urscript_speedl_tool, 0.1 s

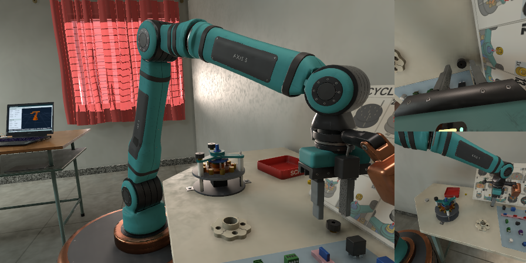R 239 239 442, -1 100 0, 99 1 12, 43. Camera 282, -1 17 99, 100 6 0

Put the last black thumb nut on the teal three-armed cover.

speedl(in_tool([0.000, 0.000, 0.000, 0.00, 0.00, 0.00]), a=5)
rq_move(155)
